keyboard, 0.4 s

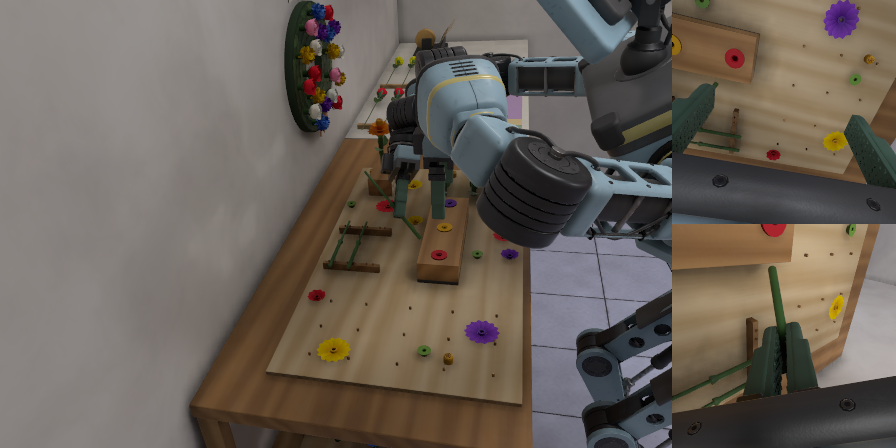R 63 620 1023, -19 71 -68, 12 -67 -74, 6. L 129 503 878, 0 100 1, -26 1 -96, 110. Base. Camera 1545, -5 53 85, 99 10 0

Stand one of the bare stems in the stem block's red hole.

R> d31 r8 s7 i7 q27 j26 x2
